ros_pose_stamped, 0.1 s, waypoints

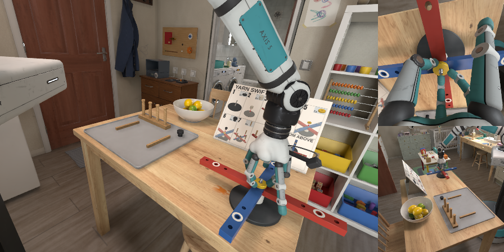R 700 0 840, 0 0 -100, -92 38 0, 29, tips 0 -22 146, 100 -32 140, 13 19 146, -13 18 146, -90 -29 145. Base. Camera 394 -360 1175, 21 89 -40, 98 -19 8
pose: {position: {x: 0.6998, y: 0.0003, z: 0.8398}, orientation: {x: 0.555, y: -0.832, z: -0.002, w: 0.001}}
gripper: {position: 0.0292}
thumb: {thumb_x: 0.0000, thumb_y: -0.0223, thumb_z: 0.1459}
index: {index_x: 0.0997, index_y: -0.0322, index_z: 0.1402}
middle: {middle_x: 0.0134, middle_y: 0.0186, middle_z: 0.1461}
ring: {ring_x: -0.0130, ring_y: 0.0184, ring_z: 0.1464}
little: {little_x: -0.0903, little_y: -0.0291, little_z: 0.1449}
base: {forward: 0.0000, left: 0.0000, turn_left: 0.000}

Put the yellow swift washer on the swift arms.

pose: {position: {x: 0.7000, y: 0.0000, z: 0.8388}, orientation: {x: 0.555, y: -0.832, z: -0.002, w: 0.001}}
gripper: {position: 0.0152}
thumb: {thumb_x: 0.0000, thumb_y: -0.0138, thumb_z: 0.1419}
index: {index_x: 0.0996, index_y: -0.0321, index_z: 0.1405}
middle: {middle_x: 0.0066, middle_y: 0.0115, middle_z: 0.1421}
ring: {ring_x: -0.0053, ring_y: 0.0102, ring_z: 0.1414}
little: {little_x: -0.0899, little_y: -0.0289, little_z: 0.1451}
